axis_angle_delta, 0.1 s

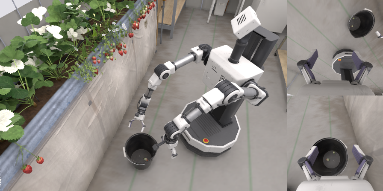R 732 -111 469, 61 55 -57, 66 -75 0, 96. L 680 248 745, 0 0 -100, 0 -100 0, 96. Camera 1018 608 1752, -30 -59 -75, -89 45 0

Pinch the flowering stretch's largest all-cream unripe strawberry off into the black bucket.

right position: 0.0 0.0 0.0; rotation: -0.21 0.74 0.63 0.1
left rotation: 0.15 -0.99 -0.02 0.1
